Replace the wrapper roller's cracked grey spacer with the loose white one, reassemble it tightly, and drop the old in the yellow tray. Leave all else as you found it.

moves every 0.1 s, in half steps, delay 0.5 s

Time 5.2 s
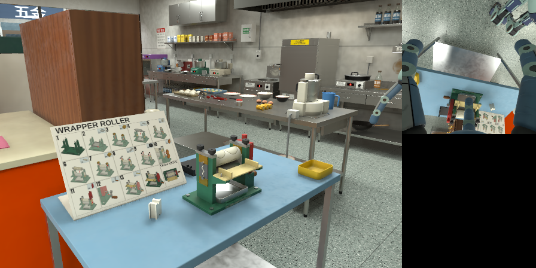C516 R624538419500600500411500454142t500418647i571541647m429541647e586473341

hold
R500496500
R500482500e500484500
R500466500e501466498
R499454502e501456498
R499450502e503456499
R499448502e503454499
R499454502502500501500e503454499
R499460502e501454498
R500462500e503452499
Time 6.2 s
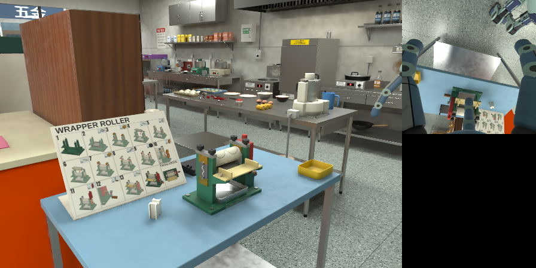C516 R624531419500600501411500454142t500418647i571541647m429541647e587467340

R500462500e503450499
R500464500e504450500
R500476500498500499500e504452502
R501492498
hold
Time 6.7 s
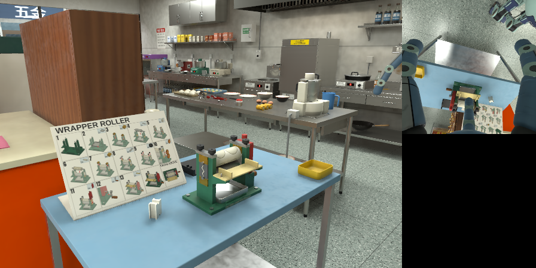C516 R624519419499600501411500454142t500418647i571541647m429541647e587454340

hold
hold
hold
hold
B504498502
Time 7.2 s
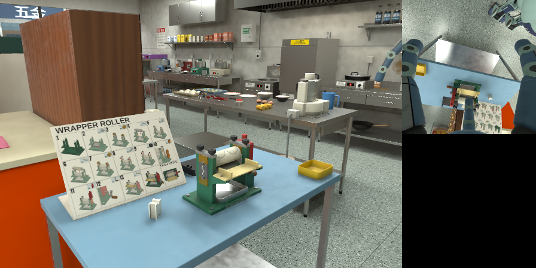C516 R623514420500600500411500454142t500418647i571541647m429541647e588445340

B510493505
B518487508
B527482511
B534478515
B539474517
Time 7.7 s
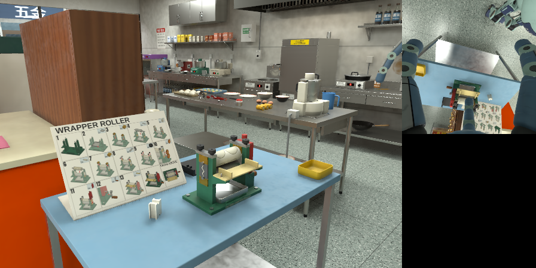C516 R623513419500600501411500454142t500418647i571541647m429541647e588445341

B544470519
B549468521
B551467523
B554465524
B554464524
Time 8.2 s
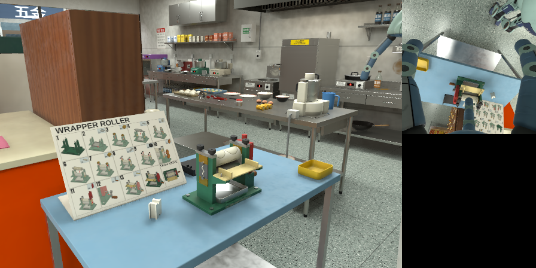C516 R621513442500600501414500449142t500418647i571541647m429541647e589445359

B553465523
B550467522
B547470521
B541473519
B537475517
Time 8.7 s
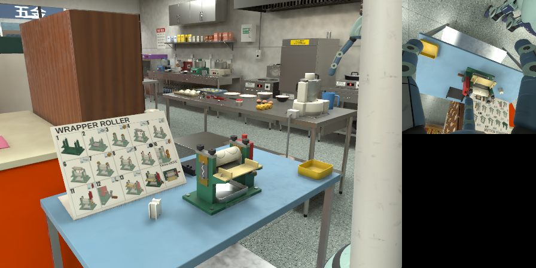C516 R613514479500600501419500442142t500418647i571541647m429541647e589445393

B530480513
B523485510
B515490507
B507495504
hold
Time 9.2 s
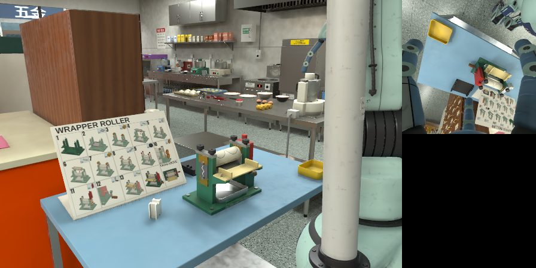C516 R605514509500600500423500436142t500418647i571541647m429541647e587445422

hold
hold
hold
hold
hold
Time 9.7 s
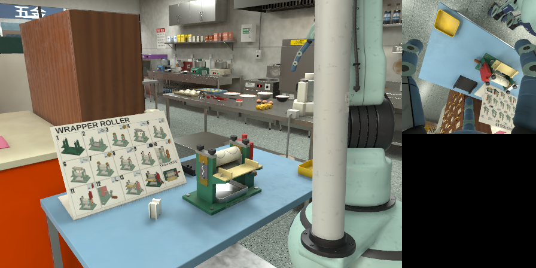C516 R603513515499600500424500435142t500418647i571541647m429541647e586445430

hold
E496501
E476505
E447512
E421517
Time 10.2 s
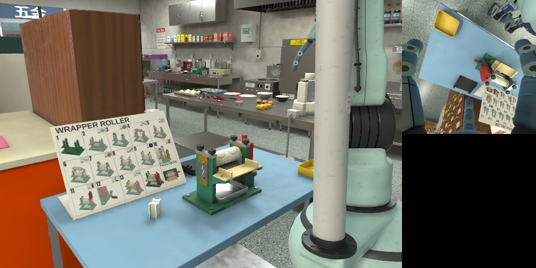C516 R603513515499600501424500435142t500418647i571541647m429541647e586445430

E415519
E432515
hold
hold
hold
hold
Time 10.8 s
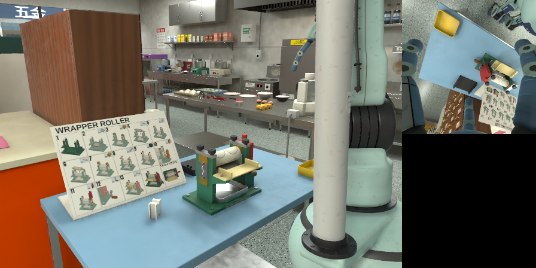C516 R603513515499600501424500435142t500418647i571541647m429541647e586445430

hold
hold
hold
R498494500500502500500t500512500i490494500m510494500
R494490501
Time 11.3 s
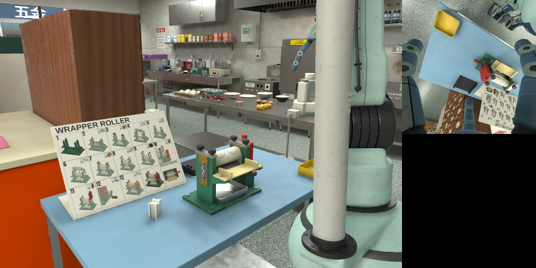C516 R603513515499600501424500435142t500418647i571541647m429541647e586445430

R490496500500504500500t500511499i491495499m509495499
R486504499500504500500t500507499i491495499m509495499
R480510499500506500500t500506500i490495500m510495500
R475514500500508500500t500505500i489494500m511494500
R471518499500510500500t500506500i489494500m511494500
R467522500500512500500t500507500i490494500m510494500
R463526499500516500500t500508500i490494500m510494500
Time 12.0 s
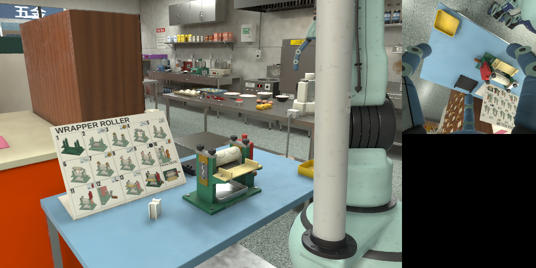C516 R601513515500600501422500437120t500432646i559534647m441534647e585445430

R459528498500518502500t500508500i490494500m510494500
R457528498500518502500t500509500i490494500m510494500
R457530500500520500500t500509500i490494500m510494500
R457528500500522500500t500510500i490494500m510494500
R457530500502522500500t500512500i490494500m510494500
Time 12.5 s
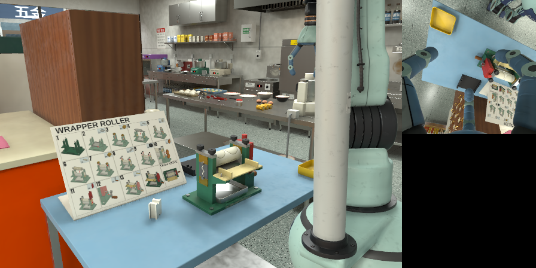C516 R592518515500600500416500446089t500442647i543525647m457525647e584445429

R457530498502522500500t500512500i491495500m509495500
R457530498500522502500t500512500i496497500m504497500
R457528500500524502500t500512500i497498500m503498500
R457530500500524500500t500505498i492496497m508496497
R457530500500524500500t500519492i473485486m527485486
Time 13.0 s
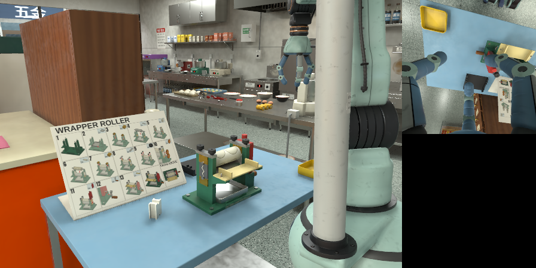C516 R580527515500600501406500465053t500459647i527516647m473516647e583446430

R457528498500522500500t500506498i493496497m507496497
R457528498500522502500t500517494i484490490m516490490
R457530498500522502500t500493505i515509507m485509507
R457530500500522500500
R459528500500522500500
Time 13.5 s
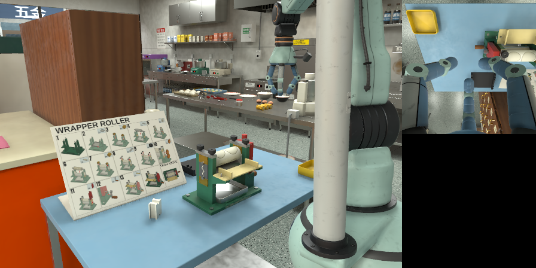C516 R568535515500600500401500486013t500479642i509506641m491506641e581446433

R459530500501522502500
R457530498501522502500
R459532498500520500500
R463534499500518500500
R469534501500516500500
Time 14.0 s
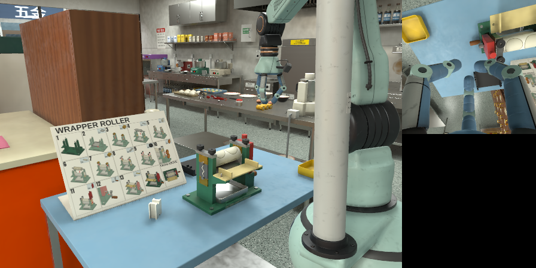C516 R557542514501600500400501505032t500475646i520512646m480512646e578447437

R476532498500512502500
R484530498500510502500
R488528499500510500500
R492524500500508500500
R494522501502506500500
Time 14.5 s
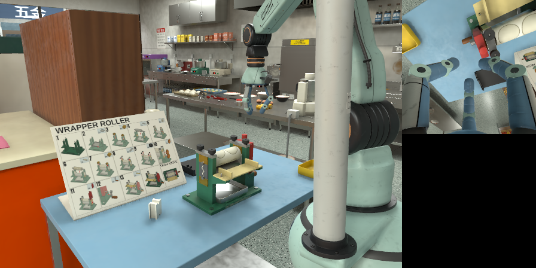C516 R547551514501600500403501523036t500474647i522513646m478513646e574450442

R498518500
R498514500500504500500
R500508500
hold
R500500500
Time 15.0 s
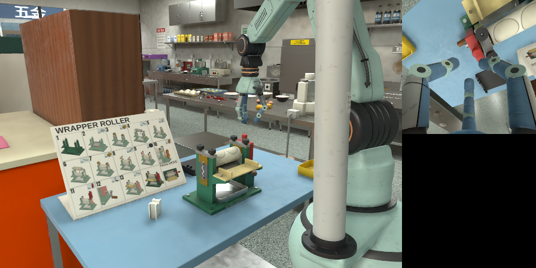C516 R544558514500600500405500531036t500474647i522513646m478513646e572451445

hold
R498502500
R493514494500498500500
R487528487
R485538486500498502500
R488540491
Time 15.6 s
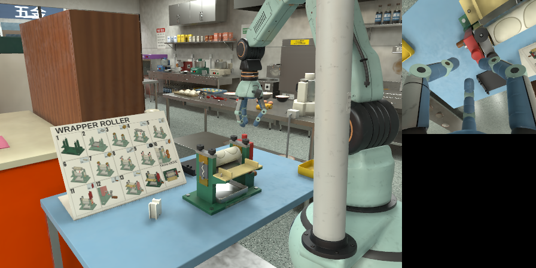C516 R544560514500600500406500533036t500474647i522513646m478513646e572452446

R493534496
R499524498
R500514498
hold
R500500500
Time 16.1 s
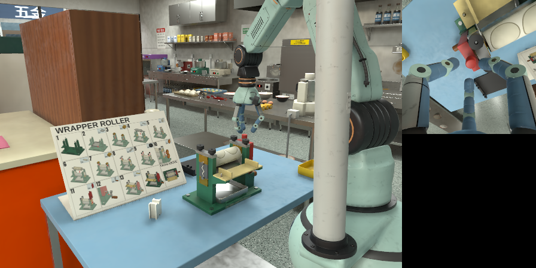C516 R540569511500600500405500532036t500474647i522513646m478513646e570453449

Rt500506500i496498500m504498500
hold
Rt500506500i496497500m504497500
Rt500506500i496497500m504497500
Rt500506500i496497500m504497500
Rt500506500i496498500m504498500
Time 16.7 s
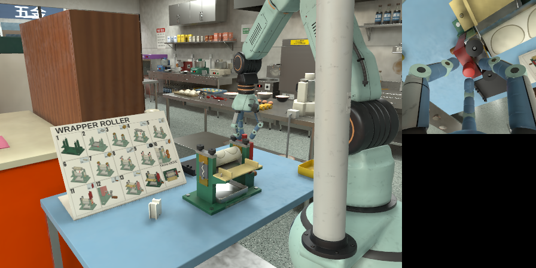C516 R540571511499600500405499532034t500475647i522513646m478513646e569454450

Rt500506500i496498500m504498500
Rt500501500i496498500m502499500
Rt500505497i495497497m505497497
Rt500512494i486492492m514491492
Rt500519489i479487485m522487485
